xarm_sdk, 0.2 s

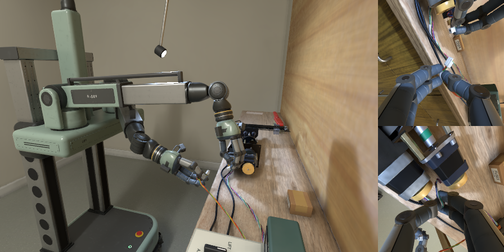R 759 -213 918, 28 -22 -93, 77 -53 35, 0, tips 0 -2 144, 12 1 146, -12 2 145. L 667 -270 883, 93 -9 -35, 28 -44 85, 0, tips 0 9 146, 12 -6 148, -12 -4 147. Camera 813 -854 1224, -30 92 -27, 95 31 0
right.set_servo_cartesian([758.7, -213.0, 917.7, 159.2, 1.5, 55.3])
right.set_gripper_position(0)
right.move_thumb(0.0, -2.3, 144.0)
right.move_index(11.5, 0.7, 146.0)
right.move_middle(-11.5, 1.5, 145.4)
left.set_servo_cartesian([666.7, -270.3, 883.1, 112.4, -22.9, 75.5])
left.set_gripper_position(0)
left.move_thumb(0.0, 8.6, 146.1)
left.move_index(11.5, -5.8, 147.6)
left.move_middle(-11.5, -4.3, 147.1)

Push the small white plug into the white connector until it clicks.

right.set_servo_cartesian([758.8, -213.0, 917.7, 159.2, 1.5, 55.3])
right.move_thumb(0.0, 5.2, 140.5)
right.move_index(11.5, -7.2, 142.0)
right.move_middle(-11.5, -5.4, 142.2)
left.set_servo_cartesian([680.2, -247.5, 886.8, 112.0, -27.9, 74.4])
left.move_thumb(0.0, 2.3, 143.5)
left.move_index(11.5, -0.4, 145.1)
left.move_middle(-11.5, 0.9, 144.6)
